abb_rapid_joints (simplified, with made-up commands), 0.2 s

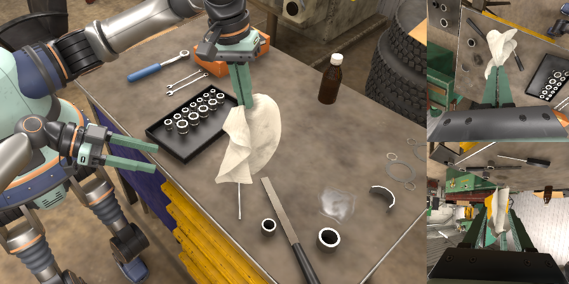R joints 85 3 -86 118 -156 69 -107, 379 200 1089, 59 71 -39, -77 64 -1, 44. L joints 127 56 -96 81 98 -109 140, 472 379 1196, 20 7 -98, -88 -42 -21, 3. Torso joints 348. Camera 843 4 1651, -53 42 -73, 65 76 -4
T_ROB_R: MoveAbsJ [84.8,2.9,-85.7,117.9,-155.6,69.4,-107.0], v10, fine, tool0;
T_ROB_R: g_MoveTo 44.0;
T_ROB_L: MoveAbsJ [127.0,55.9,-95.8,80.8,98.1,-108.8,139.7], v10, fine, tool0;
T_ROB_L: g_MoveTo 2.6;
Set_torso [347.7];

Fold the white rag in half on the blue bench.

T_ROB_R: MoveAbsJ [84.4,2.6,-86.1,118.1,-157.2,69.9,-106.3], v10, fine, tool0;
T_ROB_L: MoveAbsJ [125.9,53.5,-94.7,81.9,99.3,-106.8,152.1], v200, fine, tool0;
T_ROB_L: g_MoveTo 0.0;
